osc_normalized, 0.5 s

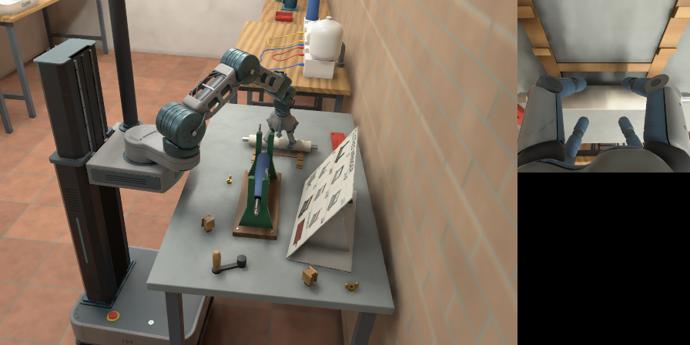R 477 401 810, 0 36 -93, -72 65 25, 87, tips 0 -53 157, 54 0 157, 0 53 157, -54 0 157. Base. Camera 571 -1192 1693, -9 83 -55, 99 15 5

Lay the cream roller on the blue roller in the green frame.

[0.002, 0.004, -0.085, 0.000, 0.000, 0.000, -0.09, 0.000, 0.000, 0.000, 0.000, 0.000, 0.000, 0.000, 0.000, 0.000, 0.000, 0.000, 0.000, 0.000, 0.000, 0.000]
